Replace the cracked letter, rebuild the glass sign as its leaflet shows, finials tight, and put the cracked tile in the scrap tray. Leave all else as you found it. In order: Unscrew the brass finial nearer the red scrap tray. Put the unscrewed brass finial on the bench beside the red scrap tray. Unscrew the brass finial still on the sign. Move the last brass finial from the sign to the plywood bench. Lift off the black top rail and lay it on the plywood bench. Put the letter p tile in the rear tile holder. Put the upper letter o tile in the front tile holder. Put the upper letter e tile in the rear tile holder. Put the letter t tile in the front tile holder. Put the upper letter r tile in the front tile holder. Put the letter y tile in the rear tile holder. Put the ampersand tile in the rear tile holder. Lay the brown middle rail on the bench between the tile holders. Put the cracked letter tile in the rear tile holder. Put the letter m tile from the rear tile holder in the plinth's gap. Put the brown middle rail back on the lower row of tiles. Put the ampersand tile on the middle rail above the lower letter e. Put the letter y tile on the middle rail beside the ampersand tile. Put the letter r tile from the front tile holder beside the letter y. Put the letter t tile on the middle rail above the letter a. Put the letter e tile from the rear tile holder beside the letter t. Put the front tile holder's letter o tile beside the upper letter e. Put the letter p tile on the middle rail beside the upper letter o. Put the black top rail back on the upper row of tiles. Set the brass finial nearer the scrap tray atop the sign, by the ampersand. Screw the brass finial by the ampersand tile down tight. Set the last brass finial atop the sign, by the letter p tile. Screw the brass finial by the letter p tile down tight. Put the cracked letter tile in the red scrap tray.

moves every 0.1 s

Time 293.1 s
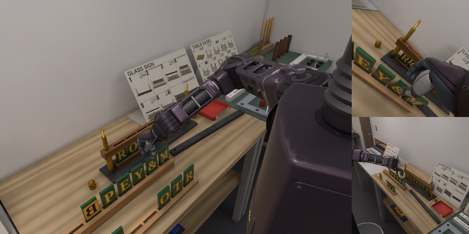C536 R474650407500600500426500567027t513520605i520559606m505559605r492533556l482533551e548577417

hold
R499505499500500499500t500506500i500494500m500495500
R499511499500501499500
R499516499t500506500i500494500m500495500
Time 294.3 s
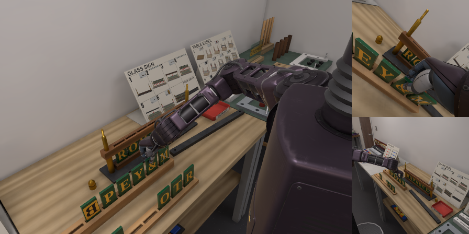C536 R474657407501600500427501568005t513529605i520546606m505546606r492533555l482533550e546581416

R499500499t501515495i499494498m500496497r500500497l501500498
Rt501513496l501500498
Rr500500497l501500498
Rl500500498
R500495499
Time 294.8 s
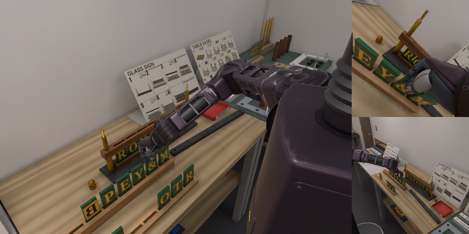C536 R474657407501600500427501568004t513530605i521546606m506547605r492533552l483533547e546581416

R500487499r500500498l500500498
R504481496
R510481491
R521481486t502512496m499494497r499501498l500501498
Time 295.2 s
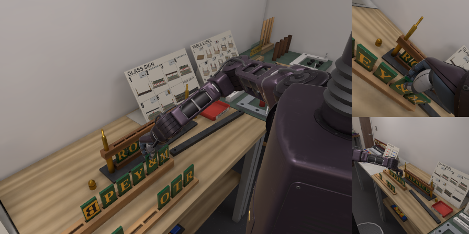C536 R476651405501600500427501568004t513530605i521546606m506547606r492533550l482533545e548578417

R534479483
R544476489
R549474502
R548474518
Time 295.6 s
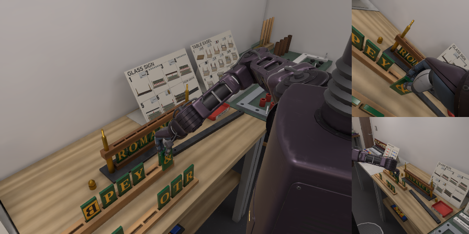C536 R492642402500600500427500568004t513530605i521546606m505547605r492534548l482534544e563572419

R543476532i498493497r500501499l500501499
R535479542
R528482549
R521484554
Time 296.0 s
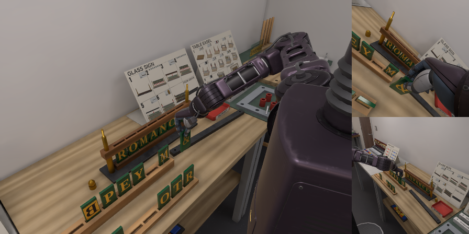C536 R507633419501600500427501568003t513530605i521546605m505547605r492535547l482535543e584561416

R516487556
R510489558
R505491559
R501492560
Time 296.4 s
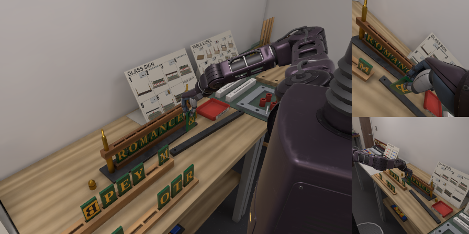C536 R512629443501600499427501568003t513530605i521546605m505547605r492535547l482535543e589558414

R496494559
R491496559
R485499558501500499500
R481500552e457516511
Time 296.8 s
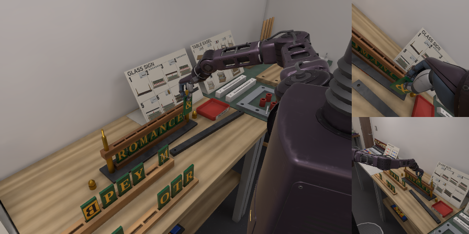C536 R509627467501600499427501568003t513530605i521546605m505547605r492535547l482535543e579562417

R479502543e453513509
R481502532
R485502521
R491501511
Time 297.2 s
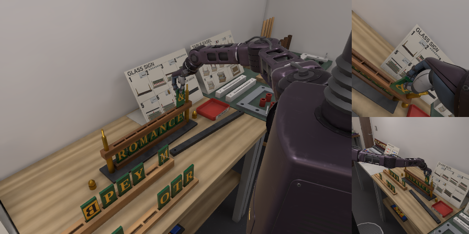C536 R502628482501600499427501568003t513530605i521546605m505547605r492535547l482535543e563567420

R495500503
hold
R500499498
hold
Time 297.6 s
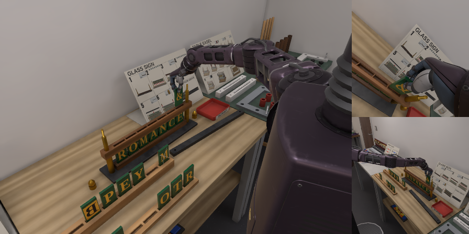C536 R500628483501600500427501568003t513530605i521546605m505547605r492535547l482535543e560568420

hold
hold
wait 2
R500498497
hold
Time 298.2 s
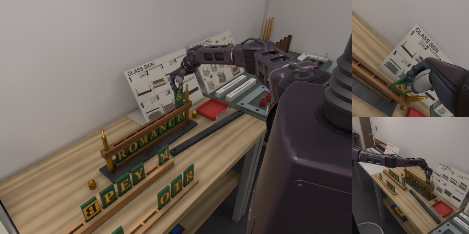C536 R500628483501600500427501568003t513530605i521546605m505547605r492535547l482535543e560568420

hold
hold
R501501498502502501500
R502503498503504501500
R502503497503503501500t503512496r500501499
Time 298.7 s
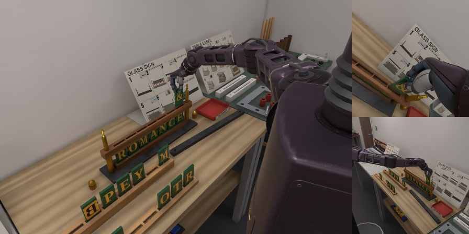C536 R501629483501600502429499570003t513530605i521546605m505547605r492535547l482535543e562567420

R501502497502502501500
hold
hold
hold
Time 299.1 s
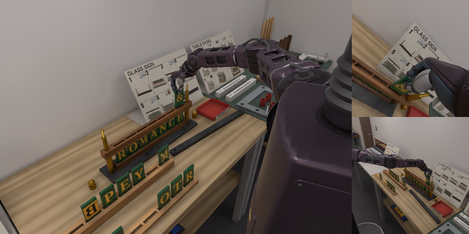C536 R501630483500600503430497571003t513530605i521546605m505547605r492536547l482535543e563567420

R500500498
R500501498501501499500
R500504498
R499506498
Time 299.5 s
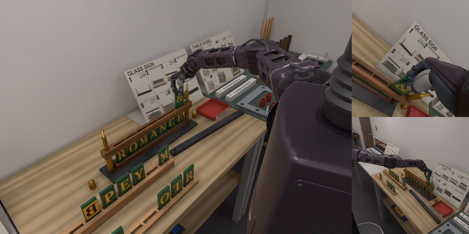C536 R501631483501600504430497572003t513530605i521546605m505547605r492536547l482535543e563568420

R500507498
R500507498
R500507498
R500506498
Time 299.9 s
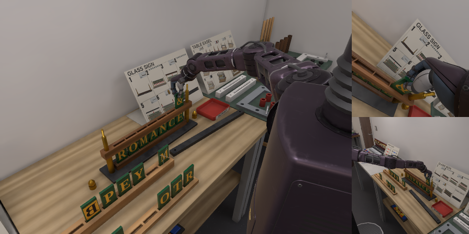C536 R501635483501600504430498572003t513530605i521546605m505547605r492536547l482535543e561569419

R500504498
hold
hold
Rt502509497i498495498m500496498
Rt501503499i499498499m500499499
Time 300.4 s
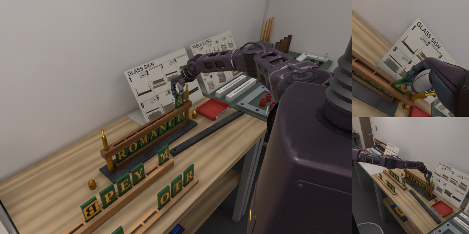C536 R501635483501600504430497572005t513529605i520546605m505547605r492536547l482535543e561570419

Rt500499500i500501500m500501500
Rt500497500i501503500m500503500
Rt500495500i501505500m500505500
Rt500488500i500515500m500513500r500500503l500499503
Rt500491500i499512500m500510500r500499503
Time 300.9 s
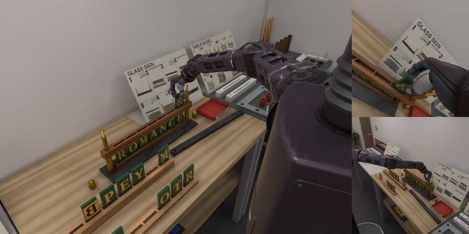C536 R501636483501600504430498572022t513522605i521556606m505556605r492535548l482534544e561570419

Rt500495500i499508500r500498506l500498505
Ri499501500r500500504l500500503
Rr500500502
Rr500500502l501500501
hold
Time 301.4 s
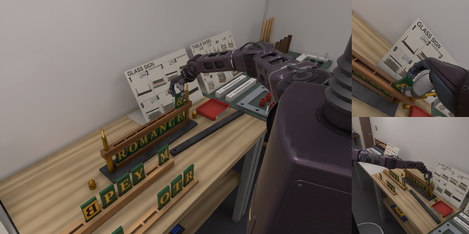C536 R501636483501600504430498572028t513519605i520559605m505560605r492534553l482534548e561570419

R500497498l500500501
R499487497r500500502l500500501
R498478492
R491479476
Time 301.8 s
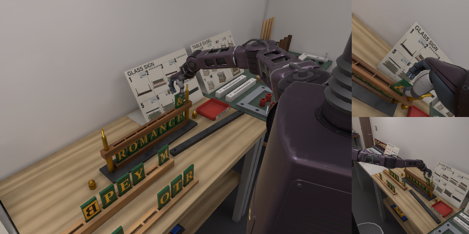C536 R500630481501600504431497572028t513519605i520559605m505560605r492534555l482533549e563568419

R484486459500499500500
R479494448499499500500
R477499443499499500500l500499501
R476503441499499500500
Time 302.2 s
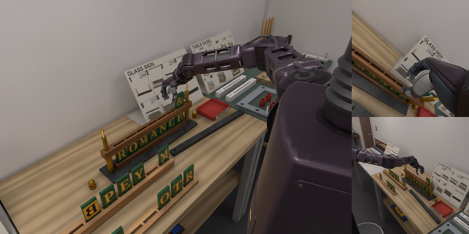C536 R492628460501600504430497571028t513519605i520559605m505560605r492534555l482533550e568565419

R475506442498499500500
R476508443498499500500e489504501
R476509443498498500500e485505501
R476509443e480506501
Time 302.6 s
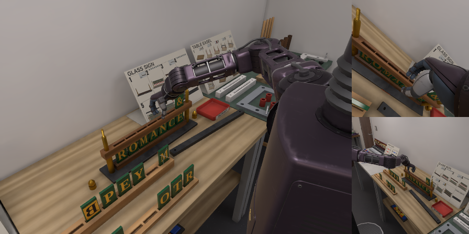C536 R482631437500600502428499570028t513519605i520559605m505560605r492534555l482532550e565567420

R476511443
R477513444499499500500
R477516445499498500500
R477518445
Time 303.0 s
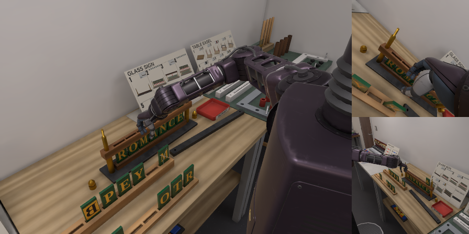C536 R473637415500600501427499568028t513519605i520559605m505560605r492534555l482532550e553572419

R479520447499499500500e464518492
R482522454
R485523464
R491521478
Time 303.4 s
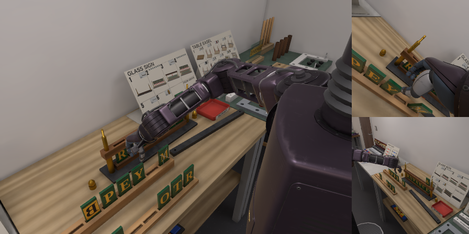C536 R465646398500600501427500568028t513519605i520559605m505560605r492534555l482532550e540580415

R496516488
R499509495
hold
hold
hold
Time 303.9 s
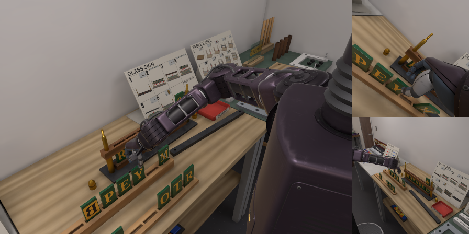C536 R465650396500600501427500568028t513519605i520559605m505560605r492534555l482532550e537583413

R500504500500499500500t500506500i500495500m500495500
R501510500499499499500
R501516500t500506500i500494500m500495500
R500517499t500506500i500494500m500495500
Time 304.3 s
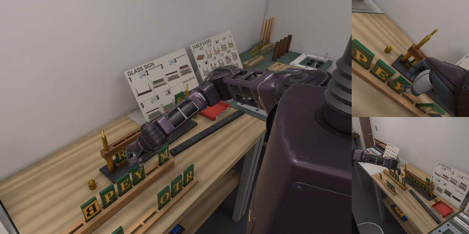C536 R465655397501600500426501567017t513525605i520554606m505554605r492534555l482532550e537585413

R500512499t500505500i500494500m500495500
Rt500505500i500494500m500495500
Rt500506500i500494500m500495500
Rt500506500i500494500m500495500
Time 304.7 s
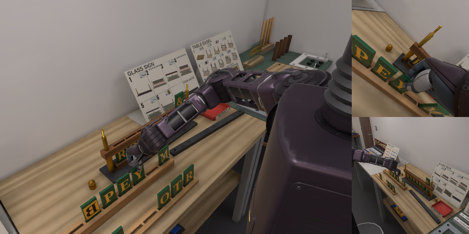C536 R465657397501600499426501567006t513530605i520548606m505549606r492534555l482532550e537586412

Rt500501499i500499499m500495500
Rt500505498i499496498m500499499
Rt500510497i499495498m500498498r500500499l501501499
Rt501515495i499493498m500496497r500500497l501500498
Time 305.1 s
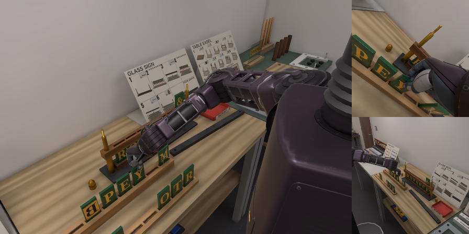C536 R465657397501600500426501567004t513530605i520547606m505548605r492534555l482533550e537586412

hold
Rl501500498
Ri498492497r500500498l501500498
R500495498r500500498
R500487498r500500498l500500498
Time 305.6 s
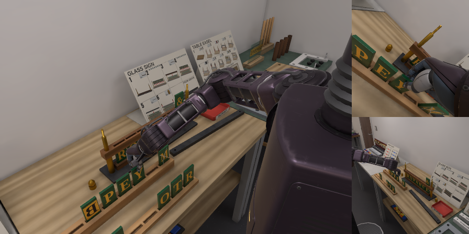C536 R465656397501600500426501567003t513531605i521547606m506548605r492534552l483533547e537586412

R501481502
R504480508r500500498l500500498e508486507
R510480519e516482510
R516479531e526480512
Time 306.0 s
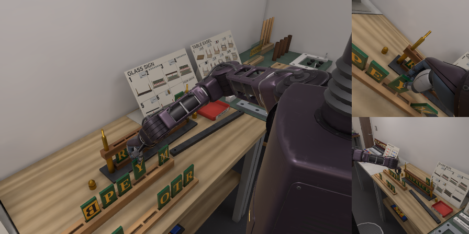C536 R467649400501600500426501567003t513531605i521546606m506548605r492534550l483533545e540581415

R521478542t502513496r500501498l500501499e534478512
R523477547
R524478548
R524479549
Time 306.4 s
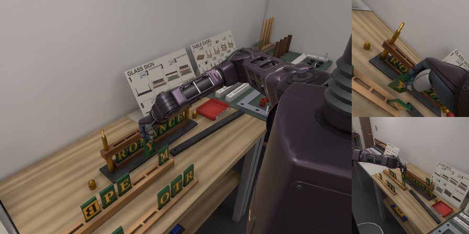C536 R475640419501600499426501567003t513531605i521546606m506548605r492535548l482534544e555572419

R524480551r499501499l500501499
R523481551
R522482552
R521483552
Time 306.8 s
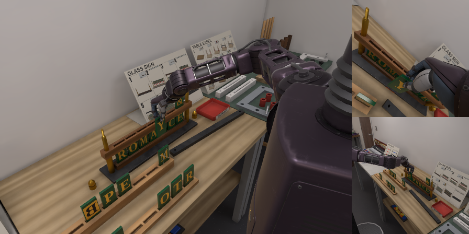C536 R485633440501600499426501567003t513531605i521546606m506548605r491535547l482535543e566567419

R520485553
R518487554
R514490551
R509493545
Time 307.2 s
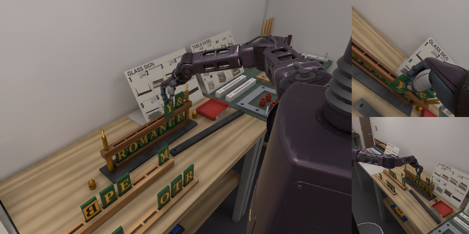C536 R492628463501600499426502567003t513531605i521546606m506548605r491535547l482535543e567565419

R504497535e483501502
R501500524t503513495m499494497r500501500
R499500513
hold
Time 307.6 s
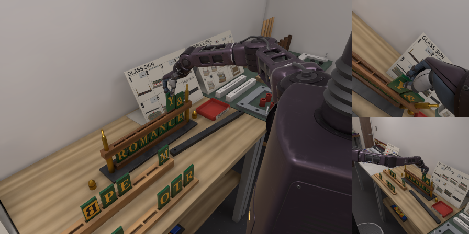C536 R493628474501600499426501567003t513531605i521546606m505548605r491536547l482535543e562566420

hold
R500499498501500500500
hold
hold
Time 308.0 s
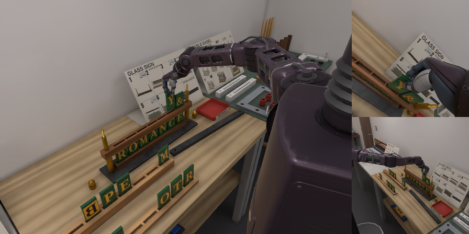C536 R493628474501600500426501567003t513531605i521546606m505548605r491536547l482535543e561566420

R501502498501502501500
R501505498501504503500
R501505498
R501503498500503502500
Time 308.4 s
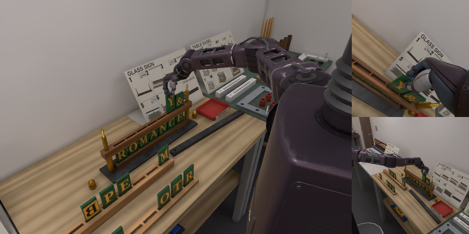C536 R493629474498600501428498570003t513531605i521546606m505548605r491536547l482535543e562566420

R501501498
hold
hold
R500500498
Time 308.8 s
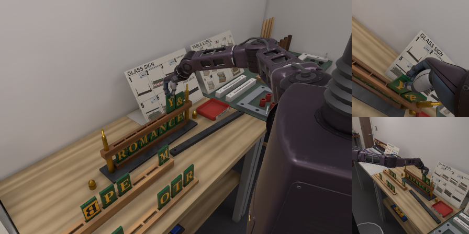C536 R493630474498600501430498571003t513531605i521546606m505548605r491536547l482535543e563567420

R500501498
R500504498
R500506498
R500507498
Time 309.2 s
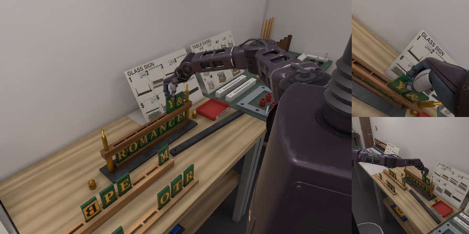C536 R493632474498600501430498571003t513531605i521546606m505548605r491536547l482535543e562567420

R500507498
R500507498501500500500
R500506498
R500504498
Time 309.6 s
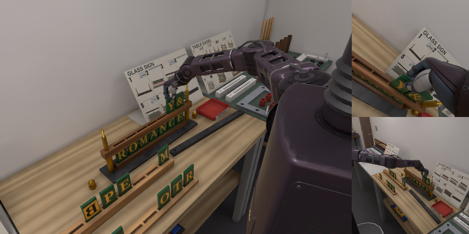C536 R493635474497600501430497571003t513531605i521546606m505548605r491536547l482535543e561568420

hold
hold
Rt501506498i499496499m500497499
Rt500500501i500499500m500499500
Rt500498500i500502500m500502500
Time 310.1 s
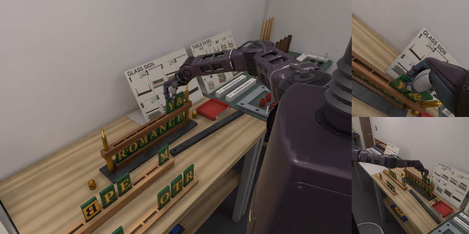C536 R493635474497600501430497571005t513530605i521547606m505548605r491536547l482535543e561569420

Rt500496500i500505500m500505500
Rt500491499i500513499m500512500r500500501l500500501
Rt500489499i499513499m500511500r500500503l501498502
Rt500492499i499509499m500507500r500499504l500499504
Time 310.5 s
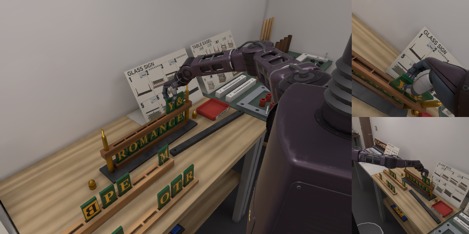C536 R493636474498600501430497571022t513522605i521557605m505557605r491536548l482534544e561569420

Rt500497500i499503500r500498506l500499503
hold
Rl500500501
Rr500500502l500500501
Rl500500501
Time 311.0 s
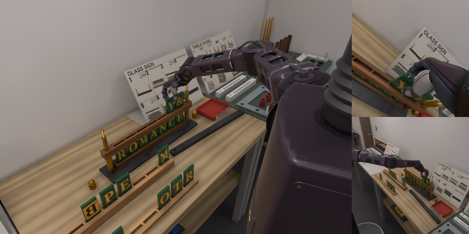C536 R493636474497600501430497571028t513519605i520560605m505560605r492534554l482533547e561569420

R501493498l501500501
R502481497l501500501
R505475489l500500501
R511478475l500500501
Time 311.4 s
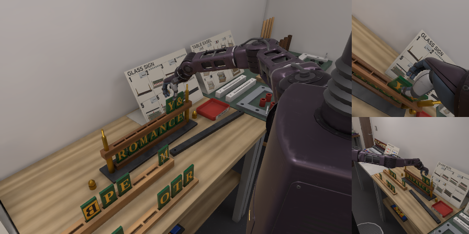C536 R494630473498600501430497571028t513519605i520560605m505560605r492534555l482533549e565566420

R515488460500499500500l500500501
R516498448
R514509442499499499500
R512516440499499499500
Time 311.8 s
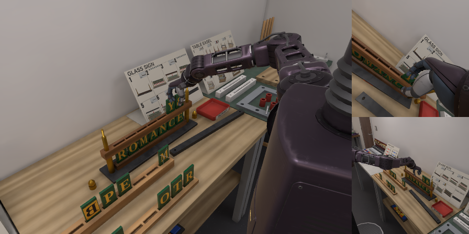C536 R500628455498600502429497570028t513519605i520560605m505560605r492534555l482533549e578562418

R510521440499498499500
R510523442
R510526442499498499500
R508526443499498499500
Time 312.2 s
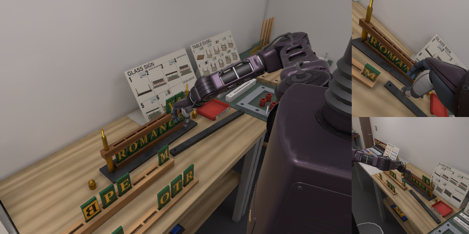C536 R504637432499600502428498569028t513519605i520560605m505560605r492534555l482533549e582562416

R507527443
R507528444499499499500
R506527449499499499500
R506524456e479515503
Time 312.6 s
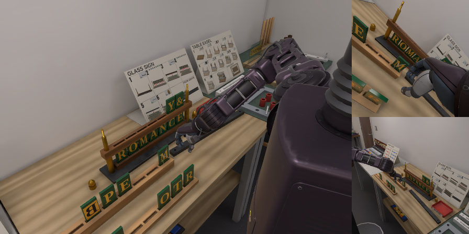C536 R508648410500600501426499568028t513519605i520560605m505560605r492534555l482533549e577568417

R505519464e482514502
R503513475
R502509485
hold
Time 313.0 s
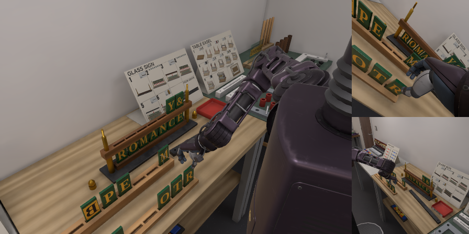C536 R509655399500600501426499568028t513519605i520560605m505560605r492534555l482533549e571573418

hold
hold
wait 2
R500500500
hold
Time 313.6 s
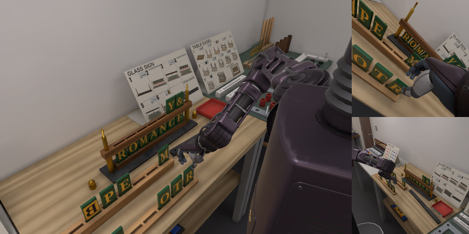C536 R509655399500600500426500568028t513519605i520560605m505560605r492534555l482533549e571573418

hold
hold
R499505500500499499500t500506500i500495500m500495500
R500511500499499499500
R500517500i500495500
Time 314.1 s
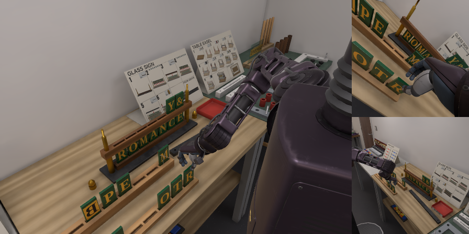C536 R510658399501600500426501567019t513524605i520556605m505556605r492534555l482533549e570574418

R500518499t500505500i500495500m500495500
R499512499t500505500i500495500m500495500
Rt500505500i500495500m500495500
R500500499t500505500i500495500m500495500
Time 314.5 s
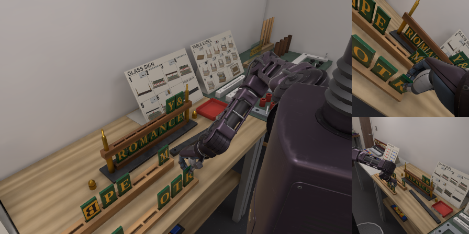C536 R509662399501600499426501567009t513529605i520550605m505550605r492534555l482533549e568577417

Rt500505500i500495500m500495500
Rt500505500i500495500m500495500
Rt500503499i500499500m500499500
Rt500508497i499497498m500498498r500500499
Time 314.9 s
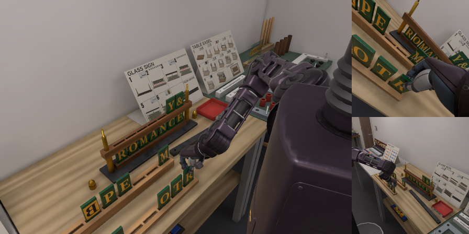C536 R510662399501600499426501567005t513530605i520548606m505548606r492534555l482533549e569576417

Rt501513495i499496498m500496497r500500497l500500498
Rl501500498
Ri499494498m499494498
Rr500500498l501501498
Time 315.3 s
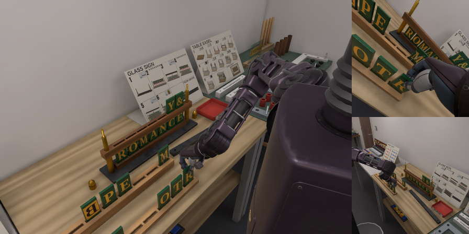C536 R510662399501600499426501567004t513532605i520548606m505548605r492534553l482533548e569577417

R499495499r500500498
R499487499
R499481502r500500498l500500498
R497479508
